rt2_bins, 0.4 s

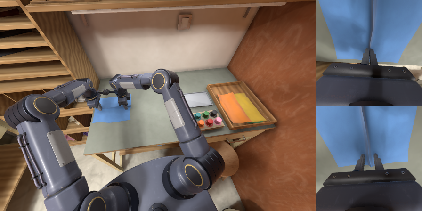R 585 19 14, 1 1 -100, 97 -24 0, 27. L 626 193 13, 1 0 -100, -97 24 -1, 2. Base. Camera 43 -25 674, 57 -21 -80, -34 -94 0

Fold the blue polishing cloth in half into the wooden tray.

0 128 128 128 127 128 128 204 128 128 128 128 128 128 254 128 128 128
